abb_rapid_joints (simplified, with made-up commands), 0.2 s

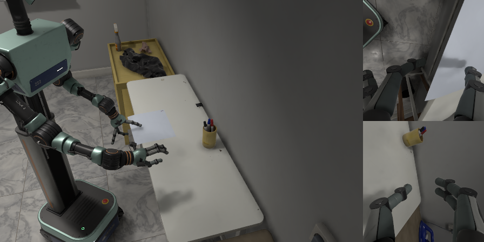R joints 31 -6 60 60 -53 -64, 709 -13 1070, 57 75 -34, 33 17 93, 47, tips 0 -33 145, 12 31 146, -12 32 146. L joints -32 -2 107 -14 -53 -125, 309 269 824, 37 17 -91, 57 73 37, 126, tips 0 91 136, 12 -3 143, -12 -104 128. Torso joints 888. Camera 1213 -850 2046, -34 70 -62, 90 44 0
T_ROB_R: MoveAbsJ [30.7,-5.6,59.6,59.6,-52.9,-64.4], v10, fine, tool0;
T_ROB_R: g_MoveTo 47.0;
T_ROB_R: Set_thumb [0.0,-32.7,145.3];
T_ROB_R: Set_index [11.5,31.2,146.3];
T_ROB_R: Set_middle [-11.5,31.6,146.4];
T_ROB_L: MoveAbsJ [-32.4,-2.2,107.0,-14.3,-52.8,-125.1], v10, fine, tool0;
T_ROB_L: g_MoveTo 126.1;
T_ROB_L: Set_thumb [0.0,91.3,136.4];
T_ROB_L: Set_index [11.5,-2.6,143.1];
T_ROB_L: Set_middle [-11.5,-103.6,128.3];
Set_torso [888.0];

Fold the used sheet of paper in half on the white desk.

T_ROB_R: MoveAbsJ [30.7,-5.7,59.6,59.5,-52.8,-64.3], v10, fine, tool0;
T_ROB_R: g_MoveTo 47.3;
T_ROB_R: Set_thumb [0.0,-33.4,145.2];
T_ROB_R: Set_index [11.5,30.8,146.7];
T_ROB_R: Set_middle [-11.5,31.7,146.2];
T_ROB_L: MoveAbsJ [-31.5,0.2,105.6,-13.5,-51.2,-124.9], v80, fine, tool0;
T_ROB_L: Set_thumb [0.0,91.3,136.0];
T_ROB_L: Set_index [11.5,-2.5,142.8];
T_ROB_L: Set_middle [-11.5,-103.3,128.5];
